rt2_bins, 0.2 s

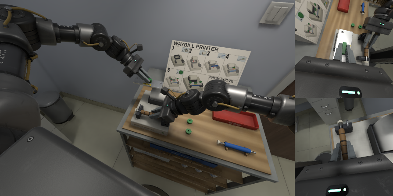R 440 160 104, -9 70 -70, 99 13 0, 19. L 563 245 193, 9 -73 -67, -99 -12 0, 12. Base. Camera 122 35 606, 60 29 -75, 44 -90 0

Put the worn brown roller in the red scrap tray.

0 130 125 153 128 128 128 255 128 128 128 128 128 128 255 128 128 128
